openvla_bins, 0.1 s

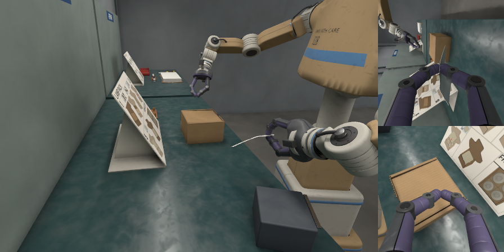R 36 -146 984, -27 87 -42, -94 -15 31, 0, tips 0 -7 146, 0 6 147. L 216 26 571, -21 -5 98, 15 99 8, 0, tips 0 5 145, 0 -7 146. Base. Camera 422, 2 -92 -39

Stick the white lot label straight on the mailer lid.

127 128 128 129 128 128 0 128 128 128 128 128 128 121 120 144 132 125 124 0 128 128 128 128 128 128 128 128 128
